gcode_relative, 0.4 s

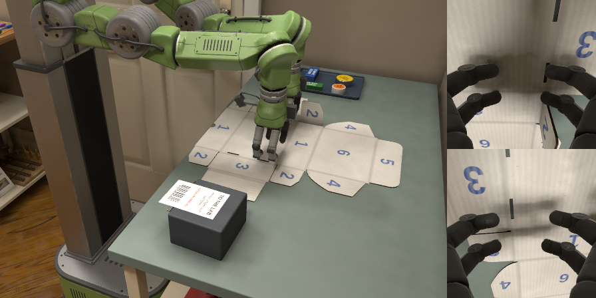R 563 -102 34, 0 11 -99, 0 99 11, 54, tips 19 -31 132, 18 39 135, -18 32 132, -18 -34 133. L 550 73 19, 1 0 -100, -1 100 0, 49, tips 18 32 131, 18 -32 131, -18 -32 131, -18 32 131. Base. Camera 775 -932 597, -31 77 -55, 93 38 0

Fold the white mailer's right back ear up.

T1 G91 G1 X41.9 Y-53.8 Z5.3 A10.1 B-0.1 C0.0 S49.0
T1 M100 (thumb) -0.4 -0.1 -1.1
T1 M100 (index) 0.0 -4.4 -2.9
T1 M100 (middle) 0.0 -0.2 -1.1
T2 G91 G1 X-1.8 Y-3.0 Z-0.4 A0.0 B0.0 C0.0 S48.9
M100 (base) -0.4 -0.1 0.0
